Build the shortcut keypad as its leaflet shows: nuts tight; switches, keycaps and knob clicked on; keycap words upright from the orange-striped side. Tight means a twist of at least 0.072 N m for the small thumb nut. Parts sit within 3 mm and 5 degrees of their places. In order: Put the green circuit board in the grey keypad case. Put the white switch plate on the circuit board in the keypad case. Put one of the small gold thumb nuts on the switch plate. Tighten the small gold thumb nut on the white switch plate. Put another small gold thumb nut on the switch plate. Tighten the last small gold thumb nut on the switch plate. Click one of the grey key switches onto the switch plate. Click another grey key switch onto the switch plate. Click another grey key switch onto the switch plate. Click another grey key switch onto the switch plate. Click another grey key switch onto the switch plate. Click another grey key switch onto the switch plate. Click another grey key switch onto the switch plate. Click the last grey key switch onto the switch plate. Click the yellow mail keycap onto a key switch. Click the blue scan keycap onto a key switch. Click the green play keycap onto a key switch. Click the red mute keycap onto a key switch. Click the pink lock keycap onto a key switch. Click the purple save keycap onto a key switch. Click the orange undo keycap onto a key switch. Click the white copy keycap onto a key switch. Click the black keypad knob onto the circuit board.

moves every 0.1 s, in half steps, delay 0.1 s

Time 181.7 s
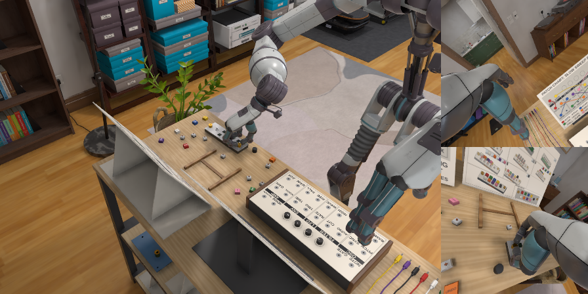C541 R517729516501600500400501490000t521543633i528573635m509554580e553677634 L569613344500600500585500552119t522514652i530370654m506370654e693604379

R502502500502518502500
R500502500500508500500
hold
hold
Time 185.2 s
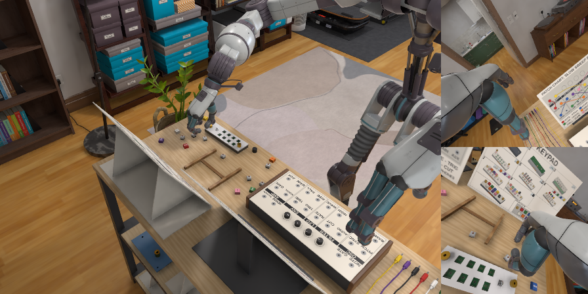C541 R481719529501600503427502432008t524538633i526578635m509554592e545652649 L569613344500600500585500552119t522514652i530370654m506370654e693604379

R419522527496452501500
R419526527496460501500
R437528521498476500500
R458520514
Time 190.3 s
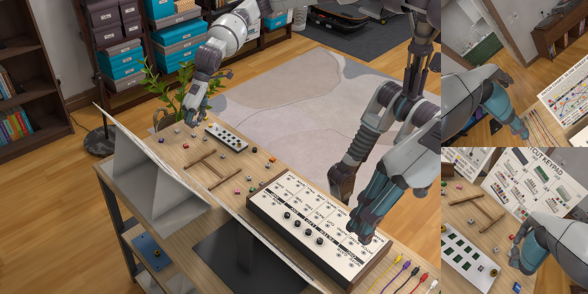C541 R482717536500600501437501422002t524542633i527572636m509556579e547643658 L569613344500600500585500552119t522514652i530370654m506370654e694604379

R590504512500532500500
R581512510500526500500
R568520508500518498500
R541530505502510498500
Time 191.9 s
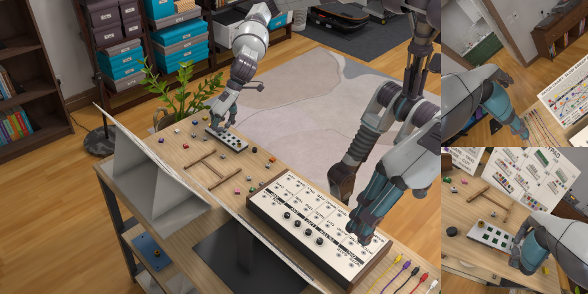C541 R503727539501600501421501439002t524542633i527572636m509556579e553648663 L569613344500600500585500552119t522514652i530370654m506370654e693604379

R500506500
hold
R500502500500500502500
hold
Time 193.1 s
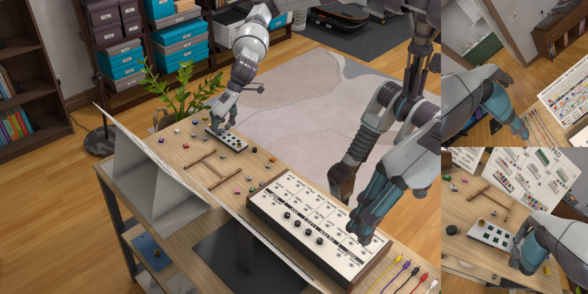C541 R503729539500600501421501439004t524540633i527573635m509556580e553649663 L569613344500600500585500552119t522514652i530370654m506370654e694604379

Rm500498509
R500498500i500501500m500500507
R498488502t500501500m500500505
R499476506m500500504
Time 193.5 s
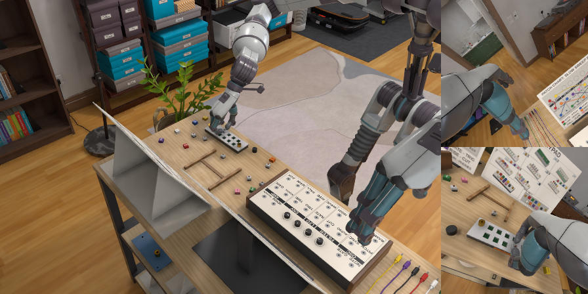C541 R503728539500600501421501439005t524540633i526576636m509554590e553648663 L569613344500600500585500552119t522514652i530370654m506370654e693604379

R498474511500502500500m500500503
R498480513
R497490509
R499496504
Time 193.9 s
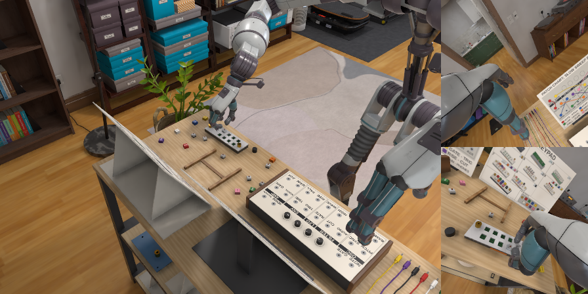C541 R502724541500600501420501440004t524541633i527576636m509554593e553646665 L569613344500600500585500552119t522514652i530370654m506370654e694604379

hold
hold
R494500491
R491502481
R490504475
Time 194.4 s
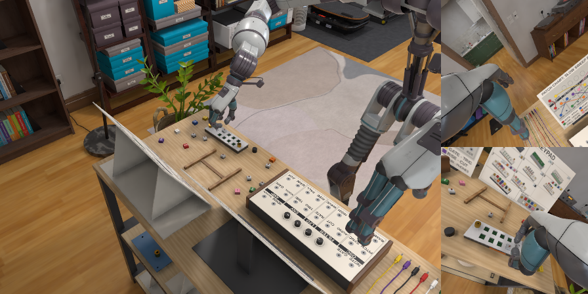C541 R502724540500600501420501440004t524541633i527576636m509554593e553646663 L569613344500600500585500552119t522514652i530370654m506370654e694604379

R491508475
R493516485
R497524494
R500526500498502500500
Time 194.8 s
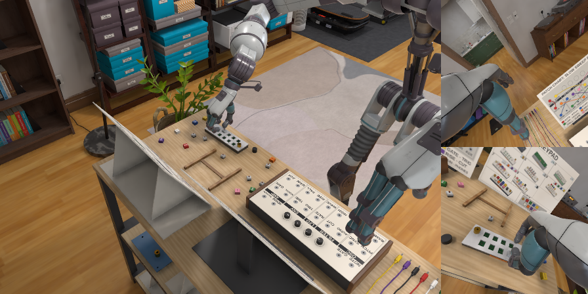C541 R500725536500600501420501440004t524541633i527576636m509554593e552649660 L569613344500600500585500552119t522514652i530370654m506370654e693604379

R500522500
R500526502
R500528500
R498528500t501498504
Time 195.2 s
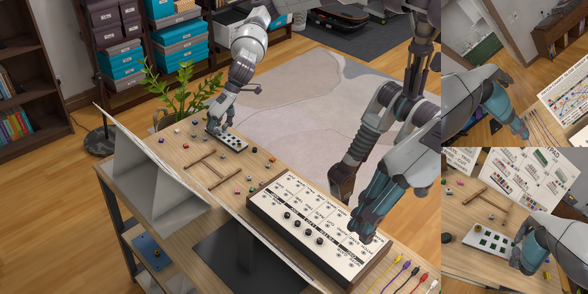C541 R500728536500600500420500441002t523542631i527576636m509554593e552651660 L569613344500600500585500552119t522514652i530370654m506370654e694604379

hold
Rt502497505
Rt502496506
R498522498t503493507i500502500
R503506493t503492508
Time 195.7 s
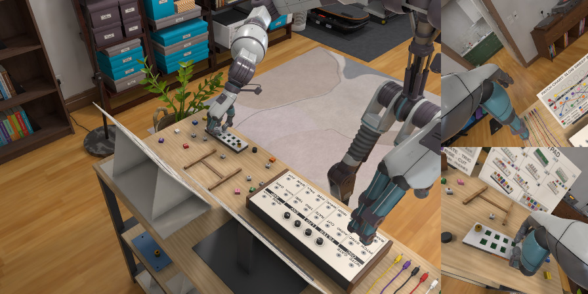C541 R500728536500600501420501440002t523542630i527576636m509554593e552651660 L569613344500600500585500552119t522514652i530370654m506370654e693604379

R511488484500496500500t503491508
R533470460500476500500t503491507e486490490
R554458438500452502500e476484482
R561460430500432502500t499501498
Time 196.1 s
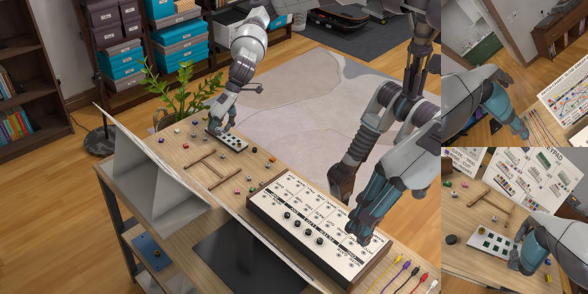C541 R503726533501600501424501436011t526535637i527578636m509554593e551651659 L568614344500600500585500552119t522514652i530370654m506370654e693604379

R557478435500422500500t498504496
R548490441498418498500t498505496
R545494443497416496500
R541496448499416496500
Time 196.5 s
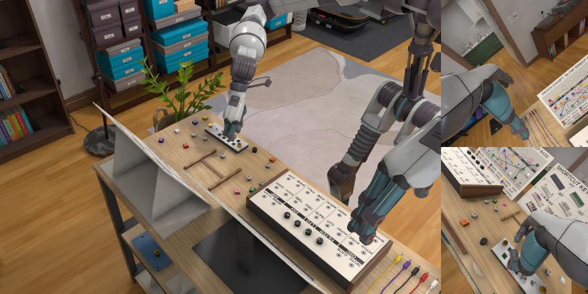C541 R515720518499600501472501404009t524537634i527578636m509554593e543647651 L569613344500600500585500552119t522514652i530370654m506370654e693604379

R543498448500416498500
R545500447500418498500
R547504445499418496500
R546506441499416496500
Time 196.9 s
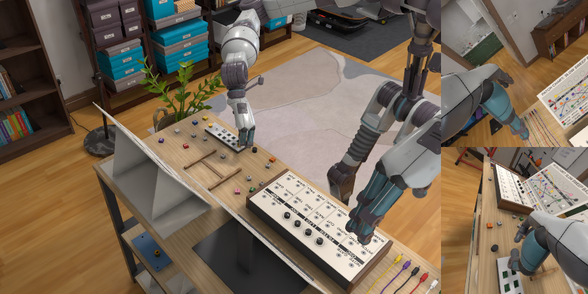C541 R524720507499600501529501404008t524538634i527578636m509554593e537650636 L569613344500600500585500552119t522514652i530370654m506370654e693604379

R550512438502416498500
R554518438502424498500
R552524438502438498500e483524391
R542522452502464500500
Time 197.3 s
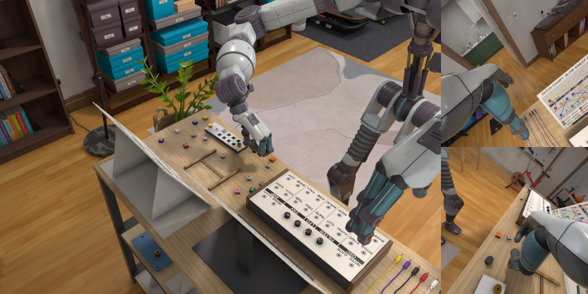C541 R534723495500600500575500434008t524538634i527578636m509554593e532657614 L569613344500600500585500552119t522514652i530370654m506370654e693604379

R529518466502486500500
R516510485
hold
hold
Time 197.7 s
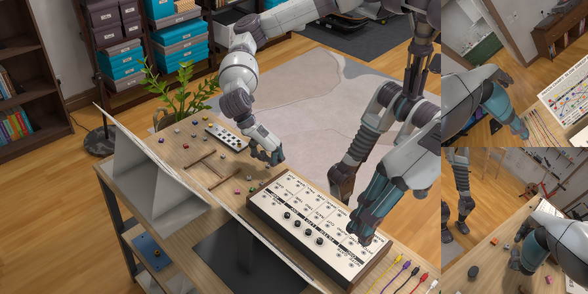C541 R539726489501600501582500443008t524538634i527578636m509554593e532658608 L569613344500600500585500552119t522514652i530370654m506370654e693604379

hold
hold
hold
R507510505
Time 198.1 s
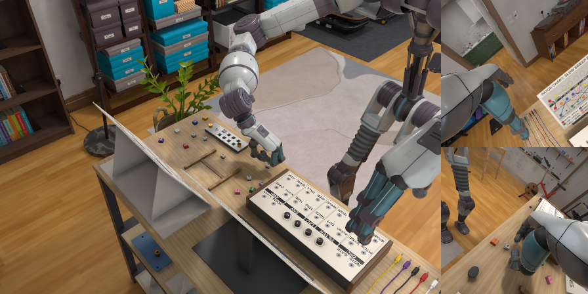C541 R539726489501600501582500443008t524538634i527578636m509554593e532658608 L569613344500600500585500552119t522514652i530370654m506370654e693604379

R516520509
R516528509
R511528506
R505524503
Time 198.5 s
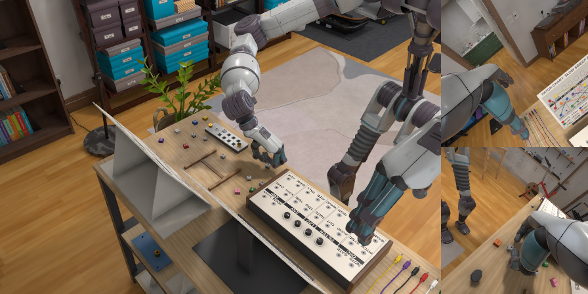C541 R542730490500600501582500442008t524538634i527578636m509554593e533660609 L569613344500600500585500552119t522514652i530370654m506370654e693604379

R502518502
hold
hold
hold
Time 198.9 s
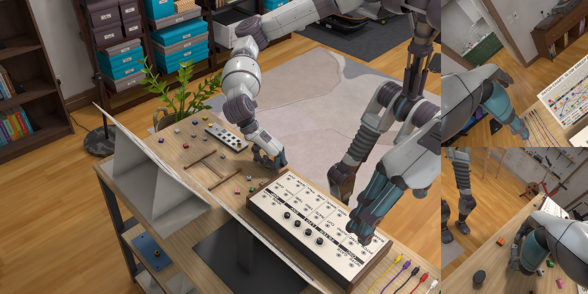C541 R542733491501600501582500443008t524538634i527578636m509554593e534661609 L569613344500600500585500552119t522514652i530370654m506370654e693604379

Ri500498500
Rt500503500i500495500
Ri500495500
Rt500504500i500495500
Rt500504500i501495500
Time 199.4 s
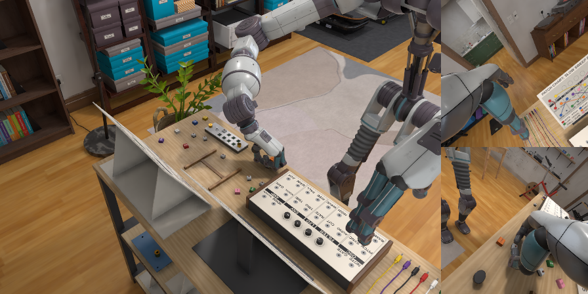C541 R542733491501600501582500443003t524540634i527573636m509554593e534661610 L569613344500600500585500552119t522514652i530370654m506370654e693604379

Rt500504500i501495500
Rt500500499i500499499
R500502500t500502498i500497498m500500499
Rt501504497i501495497m500499496
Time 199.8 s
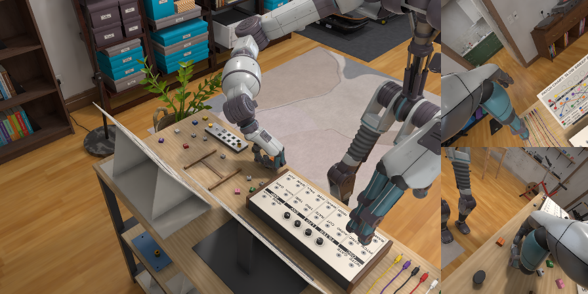C541 R542733491501600501582500443001t524541634i527571636m509554593e534661609 L569613344500600500585500552119t522514652i530370654m506370654e694604379

Rt501506497i501495497
Rm500500496
R500496500t501507497i501494497m500500496
R500490500m500500496
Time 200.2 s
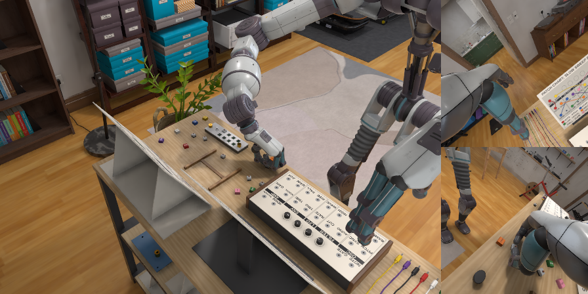C541 R542733491501600501582500443001t524541634i527571636m509554588e534661609 L569613344500600500585500552119t522514652i530370654m506370654e693604379

R498480502m500500496
R497476505
R495478505m500500496
R495486505
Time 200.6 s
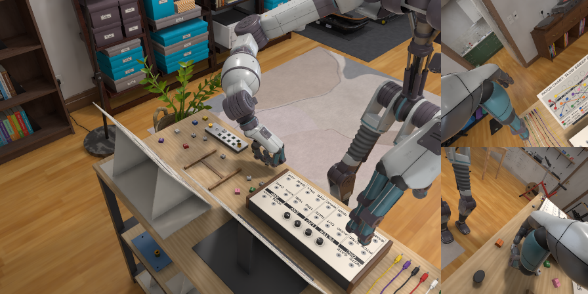C541 R542728491500600501582500442001t524541634i527571636m509554583e533660611 L569613344500600500585500552119t522514652i530370654m506370654e693604379

R496492503m500500496
hold
R500500500m500501498
hold
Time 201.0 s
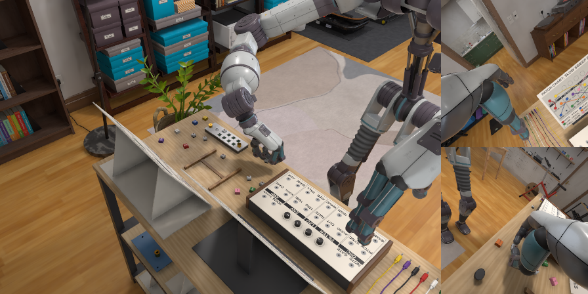C541 R541727492501600501582500443002t524541634i527571636m509555579e533659611 L569613344500600500585500552119t522514652i530370654m506370654e693604379

R500500502
R494492509
R485484519500498500500e495482517
R475476531498486500500e491476516
R469470540500472500500
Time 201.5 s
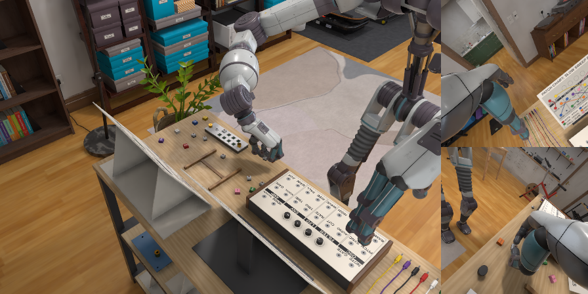C541 R539724495500600500584500446002t524541634i527571636m509555579e532656613 L569613344500600500585500552119t522514652i530370654m506370654e694604379

R465472543500464500500
R467476540500462500500
R470482538502460500500
R472484536502458500500
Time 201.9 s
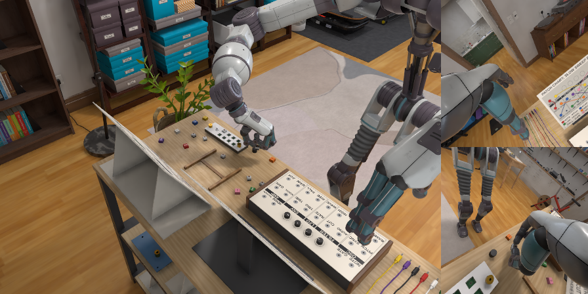C541 R532719504500600500595500469002t524541634i527571636m509555579e530653614 L569613344500600500585500552119t522514652i530370654m506370654e693604379

R471488534502458500500
R473494533502460500500
R471494534502460502500
R473496533502458502500e489480484
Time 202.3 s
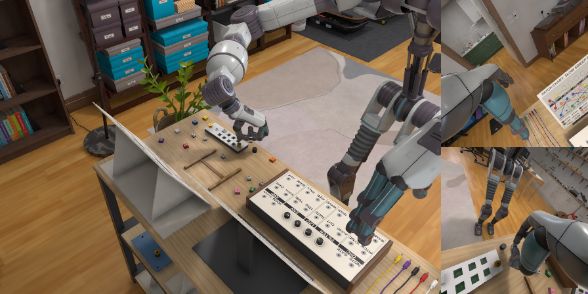C541 R527718510501600499600499493002t524541634i527571636m509555579e529651612 L569613344500600500585500552119t522514652i530370654m506370654e693604379

R473500533502458502500e489480484
R473500533502460500500
R472504536504460499500
R470504536502460502500
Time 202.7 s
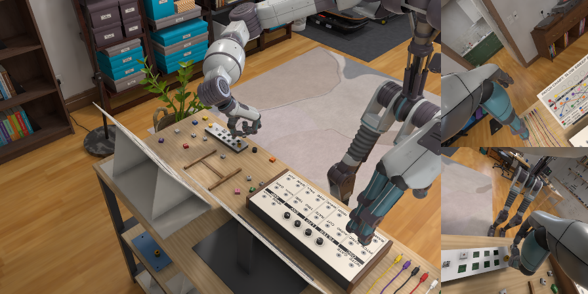C541 R521717518501600500597499525002t524541634i527571636m509555579e527647609 L569613344500600500585500552119t522514652i530370654m506370654e693604379

R468506538502458502500e489478496
R469510542502460502500e486462499
R465514543502462502500e484456501
R463518543500466502500e486454502
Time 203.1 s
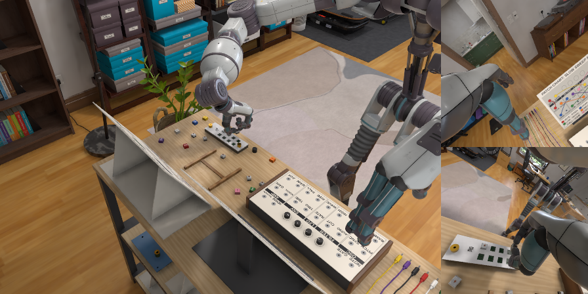C541 R514719526500600500586500551002t524541634i527571636m509555579e524641609 L569613344500600500585500552119t522514652i530370654m506370654e693604379

R471526540502476500500e492474503
R475526531502488500500e499492506
R485526519e501504504
R493522507
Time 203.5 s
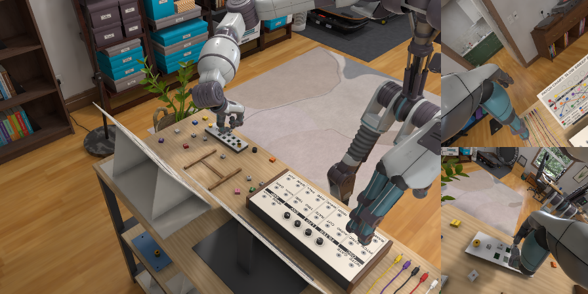C541 R510724533501600500580499561002t524541634i527571636m509555579e523637610 L569613344500600500585500552119t522514652i530370654m506370654e694604379

R498512500500500502500
hold
hold
hold
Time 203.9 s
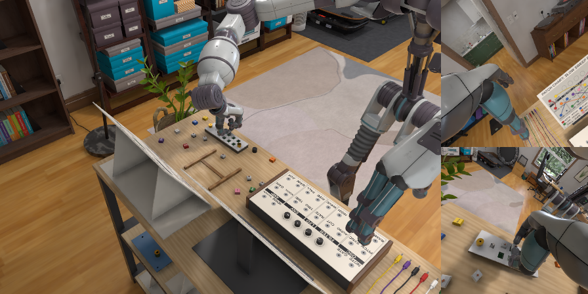C541 R509726533500600501580499561002t524541634i527571636m509555579e523638610 L569613344500600500585500552119t522514652i530370654m506370654e693604379

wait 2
R502506500
R502510500
R502514500500502500500
R500510500
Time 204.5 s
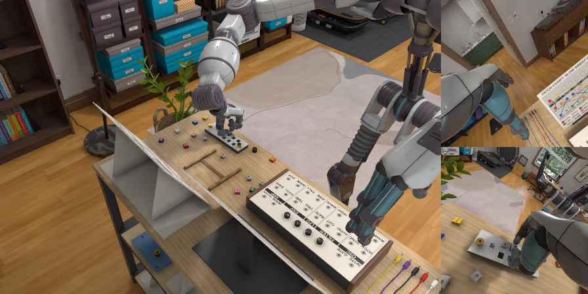C541 R509727533500600501580499561002t524541634i527571636m509555579e523639610 L569613344500600500585500552119t522514652i530370654m506370654e693604379

R500508500
hold
hold
hold
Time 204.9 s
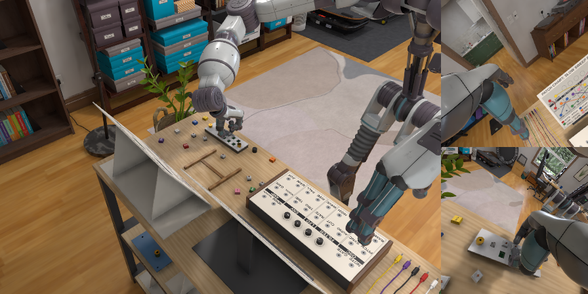C541 R509729533500600501580499560002t524541634i527571636m509555579e524640610 L569613344500600500585500552119t522514652i530370654m506370654e693604379

Rt501505498i501495498m500501500
Rt500502499i500498499
Rt500499500i500501500m500499500
Rm500499500
Rt500499500i500502500
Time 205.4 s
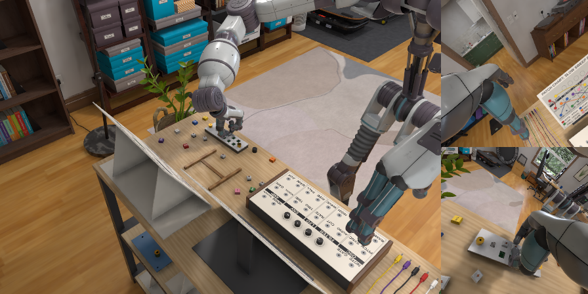C541 R509729533500600501580499560002t524541634i527571636m509555579e524640610 L569613344500600500585500552119t522514652i530370654m506370654e693604379

Rt500498500
Ri499504500m500500506
Rt500500499m500499508
Rt500501500m500500511
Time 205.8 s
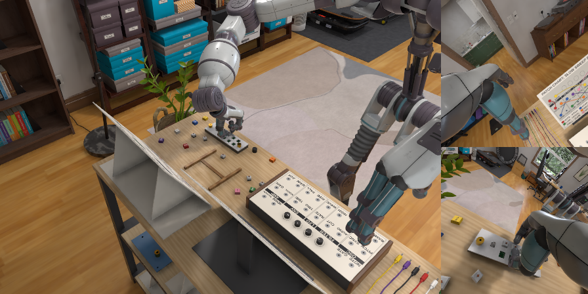C541 R509729533500600501580499560005t524539634i527573636m509554580e524640610 L569613344500600500585500552119t522514652i530370654m506370654e693604379

hold
R500498500t500501500m500501505
R502488498m500500503
R501476496
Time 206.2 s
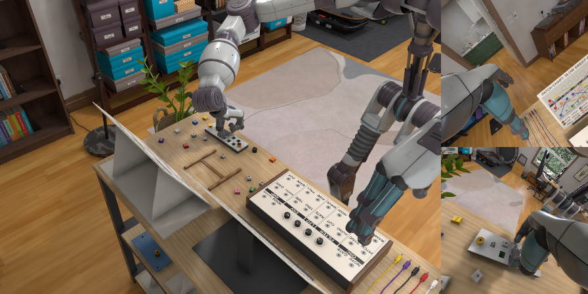C541 R509729533500600501580499560005t524540633i526576636m509554591e524640610 L569613344500600500585500552119t522514652i530370654m506370654e693604379

R502474489
R504480487500502500500
R502490489
hold
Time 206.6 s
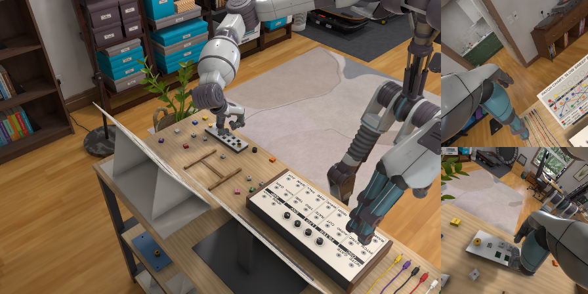C541 R510724531500600500580500559004t524540633i526576636m509554593e523638609 L569613344500600500585500552119t522514652i530370654m506370654e693604379

R500500498
hold
hold
hold
R504500509
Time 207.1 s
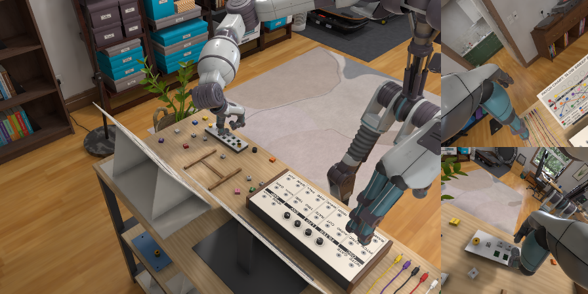C541 R510724531500600500581500559004t524540633i526576636m509554593e523638609 L569613344500600500585500552119t522514652i530370654m506370654e693604379

R507502519
R510506525
R510508523
R507516515500502500500
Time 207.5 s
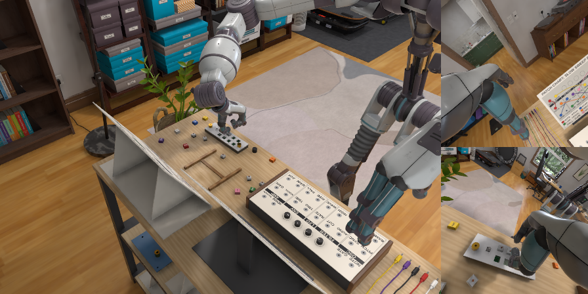C541 R512725535500600500581500559004t524540633i526576636m509554593e524638613 L569613344500600500585500552119t522514652i530370654m506370654e693604379

R503522506
R500526500
R500522498
R502526500e501504494
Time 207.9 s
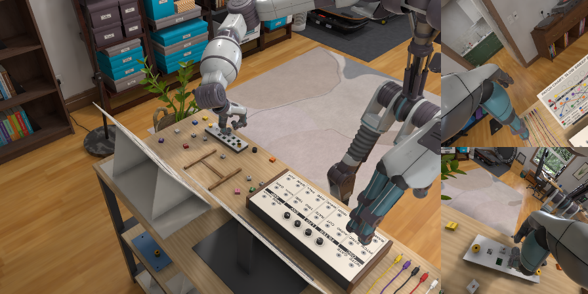C541 R512728535500600500581500558003t524542631i526576636m509554593e525640613 L569613344500600500585500552119t522514652i530370654m506370654e693604379

R502528502t500498503
hold
hold
hold
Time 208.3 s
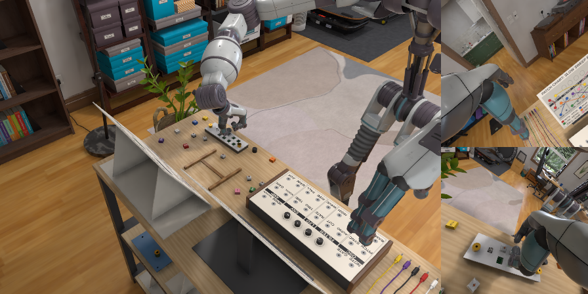C541 R512728535499600500581501558002t525543629i526576636m509554593e524639613 L569614344500600500585500552119t522514652i530370654m506370654e694604379

Rt499497506
R502522502501500496500t499493508i500502500
R504508497t499492508i500502499
R506490487t499491509
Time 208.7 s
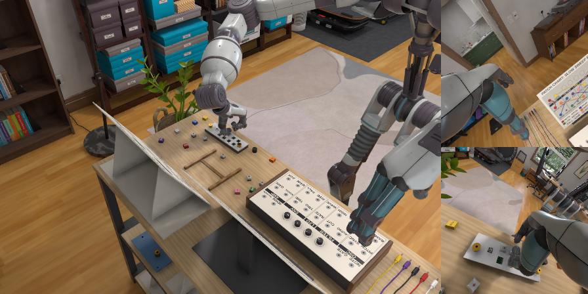C541 R512728535499600499581501558003t525543630i526577636m509554593e524639613 L569614344500600500585500552119t522514652i530370654m506370654e693604379

R512472451502504498500t498490508
R517456412502512498500
R522460382502522498500t499499499e489500415
R524474374500528500500t500504496e494506408
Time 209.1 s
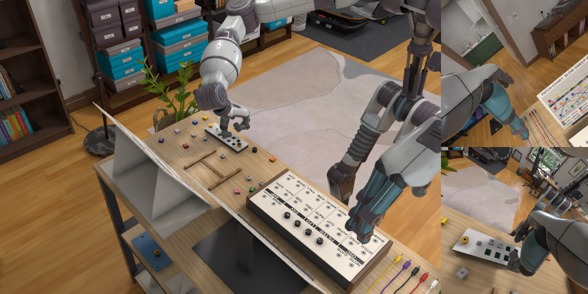C541 R515721520500600500586500551013t523533638i526578635m509554593e523639603 L569613344500600500585500552119t522514652i530370654m506370654e693604379

R526490373500532500500t501505495e500514407
R526498373500536500500e504518410
R526508373498536498500e508522409
R525514376498532500500e514522410
